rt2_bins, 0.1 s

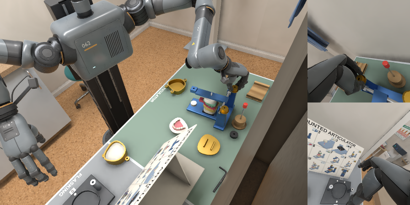R 469 -380 309, -1 0 -100, 98 -17 -1, 96, tips 17 -13 122, 29 106 123, 6 107 125, -18 107 121. L 586 311 142, -2 6 -100, -39 -92 -5, 15, tips 17 -30 123, 25 -61 125, 6 -63 125, -14 -43 57. Base. Camera 888 -260 766, -57 34 -75, 63 77 -14

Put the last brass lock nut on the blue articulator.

0 128 128 128 128 128 128 0 128 128 128 128 128 128 128 128 128 128 128 128 128 128 128 128 128 89 254 127 130 129 128 128 128 128 127 129 128 128 128 128 128 128
